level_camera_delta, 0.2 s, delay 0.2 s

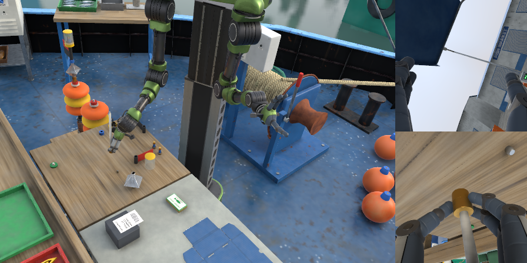R -346 1286 1395, -40 90 -15, 16 -9 -98, 18, tips 0 -18 144, 12 18 146, -12 17 146. L 411 747 1068, 25 -59 -77, 18 81 -56, 126, tips 0 75 145, 12 -74 147, -12 -74 147. Base. Camera 2178, 6 63 78, 100 -10 0

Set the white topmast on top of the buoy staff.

R438475623500499501485t500524489i500480492m500479491 L500500500 B500500500
